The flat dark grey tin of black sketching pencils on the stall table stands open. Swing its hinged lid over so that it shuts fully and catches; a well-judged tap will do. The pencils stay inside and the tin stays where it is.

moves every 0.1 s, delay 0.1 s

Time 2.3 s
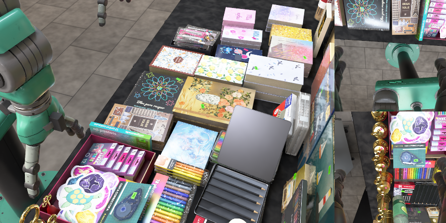C545 R445622343500600500532500595126t500425646i512574647m488574647e390535368 L461603462500600500468500405126t500575645i512426647m488426647e401527480

hold
L506503498499500499500
L515509493497501498500
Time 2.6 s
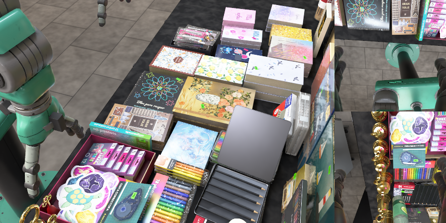C545 R445622343500600500532500595126t500425646i512574647m488574647e390535368 L461604461500600500468500405126t500575645i512426647m488426647e401527480

L526517488494503496500
L536523484492504494500
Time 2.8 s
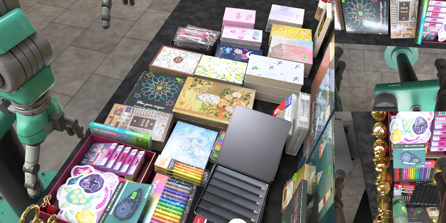C545 R445622343500600500532500595126t500425646i512574647m488574647e390535368 L465606459502600497467498405126t500575645i512426647m488426647e403528480

L541527481491503494500
L544528480491503493500
